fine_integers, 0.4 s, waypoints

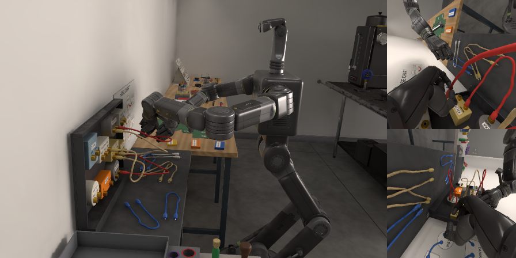R 530 -4 966, 81 17 -56, -20 98 1, 10, tips 18 29 106, 18 65 108, 6 43 74, -10 41 66, -21 39 59. L 562 159 1028, 54 -9 -84, 30 95 10, 0, tips 18 -37 105, 19 -54 107, 6 -45 63, -10 -43 56, -22 -42 51. Base. Camera 317 1560 1513, 2 -96 -29, -100 -3 4
52987,-411,96608,-2192,21562,1238,1007,1774,2936,10631,1756,6540,10777,611,4346,7426,-972,4068,6636,-2143,3877,5933,56241,15925,102813,4336,25238,107,0,1804,-3695,10519,1913,-5355,10714,647,-4468,6282,-969,-4260,5598,-2199,-4209,5094,0,0,0

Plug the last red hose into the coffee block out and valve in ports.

52989,-445,96615,-2187,21562,1244,1100,1763,2859,10660,1746,6543,10770,608,4349,7439,-974,4072,6652,-2145,3920,5852,57255,16568,105493,908,23938,-36,49,1995,-5088,9725,2196,-4053,9917,647,-4439,6345,-978,-4283,5593,-2168,-4210,5086,31,0,-9
